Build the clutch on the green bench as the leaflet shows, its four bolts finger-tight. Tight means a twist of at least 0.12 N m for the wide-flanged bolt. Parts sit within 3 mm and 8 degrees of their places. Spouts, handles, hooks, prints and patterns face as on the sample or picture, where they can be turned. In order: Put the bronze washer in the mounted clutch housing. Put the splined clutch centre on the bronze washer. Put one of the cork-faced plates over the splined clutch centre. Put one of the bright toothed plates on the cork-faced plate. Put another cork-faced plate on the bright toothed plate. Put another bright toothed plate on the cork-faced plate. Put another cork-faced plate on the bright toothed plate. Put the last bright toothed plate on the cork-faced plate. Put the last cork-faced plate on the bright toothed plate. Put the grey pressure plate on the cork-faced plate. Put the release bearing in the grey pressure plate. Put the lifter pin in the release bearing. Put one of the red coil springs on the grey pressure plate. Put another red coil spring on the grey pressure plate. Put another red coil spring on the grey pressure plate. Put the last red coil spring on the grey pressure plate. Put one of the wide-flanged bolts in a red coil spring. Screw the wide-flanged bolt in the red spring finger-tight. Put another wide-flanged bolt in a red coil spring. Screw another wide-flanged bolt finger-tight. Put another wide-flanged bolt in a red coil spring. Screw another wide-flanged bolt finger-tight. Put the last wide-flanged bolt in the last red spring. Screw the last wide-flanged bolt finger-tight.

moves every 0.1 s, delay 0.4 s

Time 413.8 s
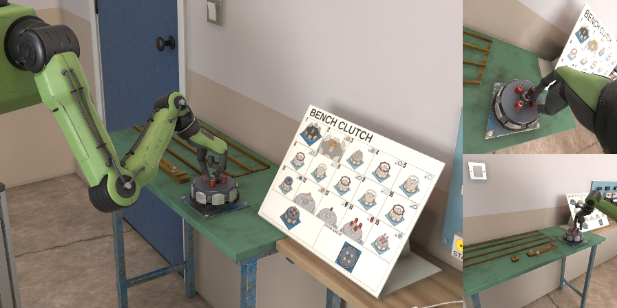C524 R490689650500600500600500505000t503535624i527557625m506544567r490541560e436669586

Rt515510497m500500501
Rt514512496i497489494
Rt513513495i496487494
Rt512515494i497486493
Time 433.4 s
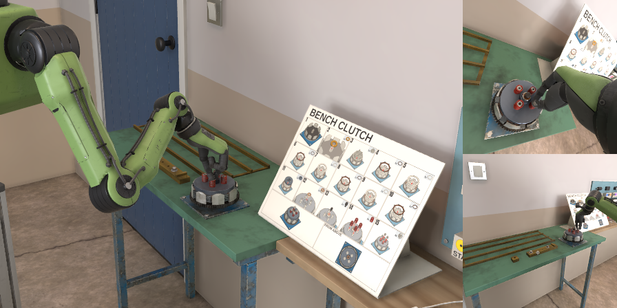C524 R490689650500600500600500506000t506542624i522554625m506545570r490542563e436669586

Rt497494501
Ri503501500
Rt498501500i502499500
hold
Rt500503500i501498500
Rt505506499i497494498
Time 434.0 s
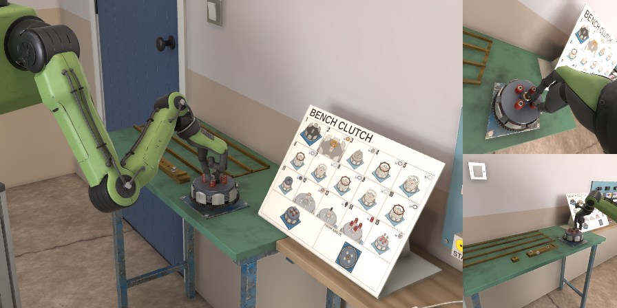C524 R490689651500600500600500506000t503536625i525557625m506545570r490542563e436669586

Rt511512498i494488496
Rt514514497i494485494
Rt516508499i496490497
hold
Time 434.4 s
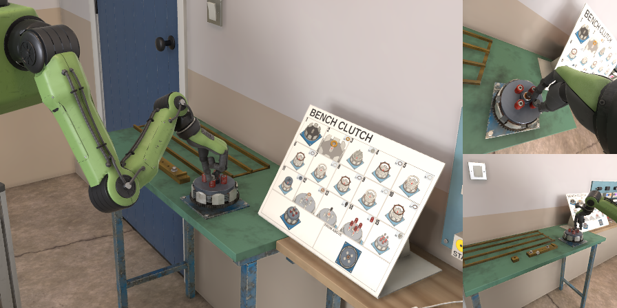C524 R490689651500600500600500505000t502538625i527555625m506545570r490542563e436669586

hold
Ri497490496
hold
Ri498491496
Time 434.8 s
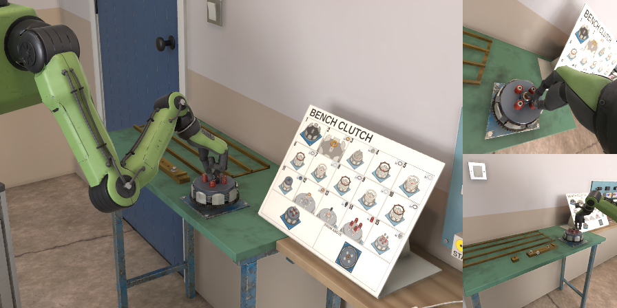C524 R490689650500600500600500505000t506541624i523554625m506545570r490542563e436669586

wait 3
Rt510511497i499488495
Rt503504499i501495498
Rt497497500i504502499
Rt496495501i503503500
Rt500493501i500505500
Rt505493500i496505500
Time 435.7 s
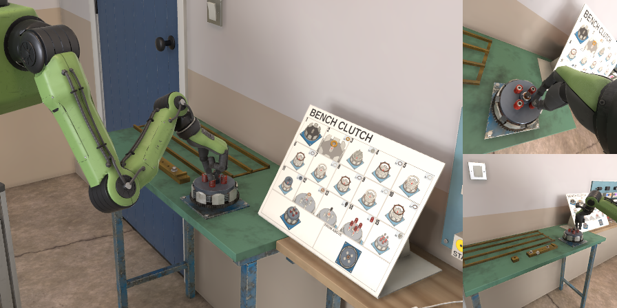C524 R490689650500600500600500506000t507542624i522554625m506545570r490542563e436669586

Rt509494500i493505500
Rt501500500i499500500
Rt501500500i499500500m500500501
Rt505499499i495501500m500499504r500499503
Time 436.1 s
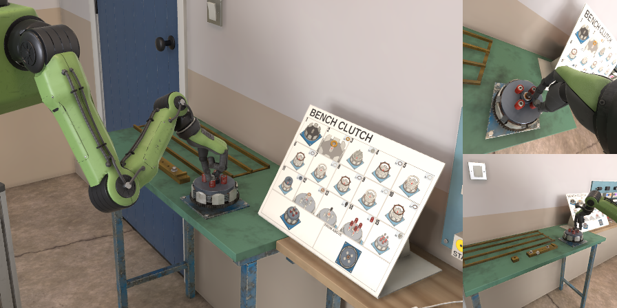C524 R490689651500600500600500506000t504536625i524558625m506545570r490542563e436669586

hold
R500500500499498500500t505498500
R499500501496493499500
R499499502493487499500
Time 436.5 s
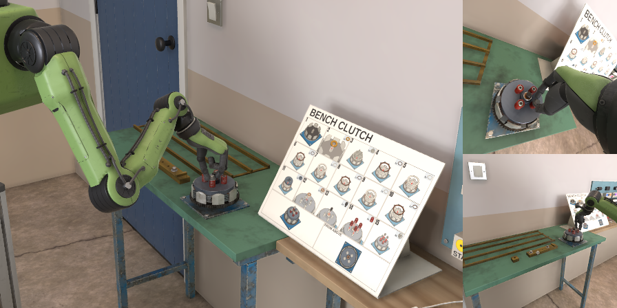C524 R490689651500600500600500505004t509533625i521560625m506545571r490541563e436669587

R499499503491484498500
R499500502491483498500
R499501501491483498500
R499501501492485497500
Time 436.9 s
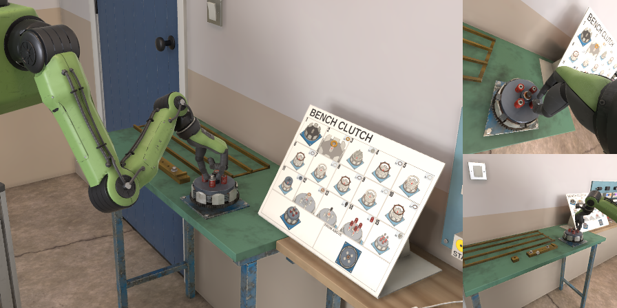C524 R490689650501600496599500512007t515531625i515562625m507544574r490541566e436669587

R499500501495490498500
hold
hold
hold
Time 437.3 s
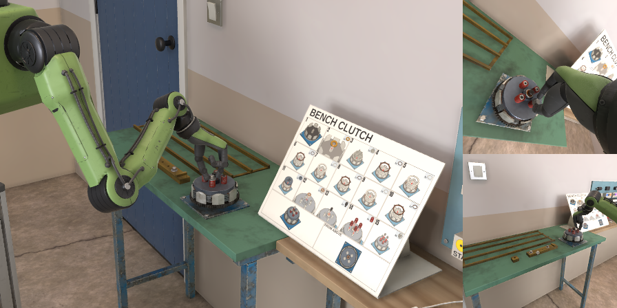C524 R490689651507598483593500536007t515531625i515562625m507544574r490541566e436670587

hold
Rt500506500i500497501
hold
Rt500506500i501495500
Rt500500499i501493500
Rt501510497i502489497
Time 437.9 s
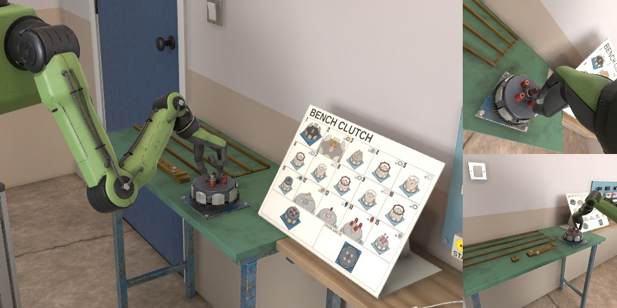C524 R490689651509598481591500542007t515531625i515562625m507544574r490541566e435670587

Rt503524491i504477490m500500497r500500497
Rt505536483i507468481
Rt505537481i507467480m500500497r500500497
Rt505537481i507466480m500500497r500500497
